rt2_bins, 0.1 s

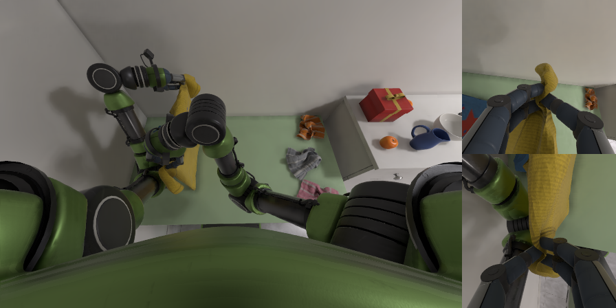R 269 195 1183, 0 36 -93, 15 -92 -36, 0, tips 0 -4 145, 12 8 146, -12 6 146. L 601 201 1183, 62 -37 -69, -9 -91 41, 0, tips 0 9 144, 12 -1 146, -12 -2 145. Base. Head 0 64. Camera 95 3 1603, 43 0 -90, 0 -100 0

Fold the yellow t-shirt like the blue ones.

0 128 118 124 128 133 132 255 128 128 128 128 128 128 128 128 128 128 118 124 131 140 125 255 128 128 128 128 128 128 128 128 128 128 128 128 128 128
